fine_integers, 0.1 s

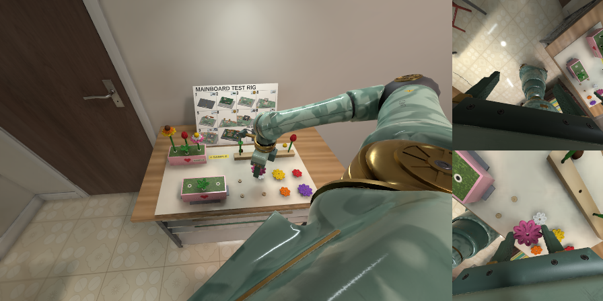R 314 -392 113, 0 -1 -100, 40 -92 1, 55. L 454 190 445, 0 0 -100, 0 -100 0, 110. Base. Camera 115 -52 607, 52 -45 -73, -65 -76 0
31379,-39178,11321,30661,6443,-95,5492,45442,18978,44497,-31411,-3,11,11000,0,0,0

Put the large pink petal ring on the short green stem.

35724,-40171,13869,30588,6434,-250,4886,45462,18986,44495,-31414,-2,7,11000,6,4,0
